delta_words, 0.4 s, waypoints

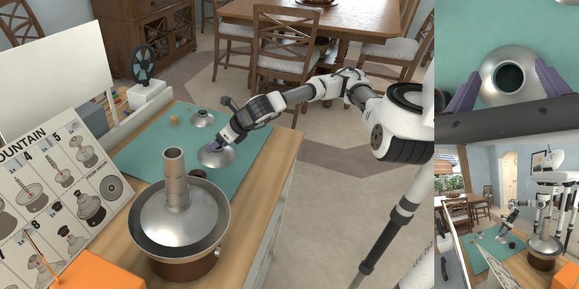R -1 590 763, -54 78 33, 52 0 85, 78. Base. Camera 654, 0 62 79, 100 0 0

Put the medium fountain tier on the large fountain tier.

R down 10 tipaway 0 B500500500
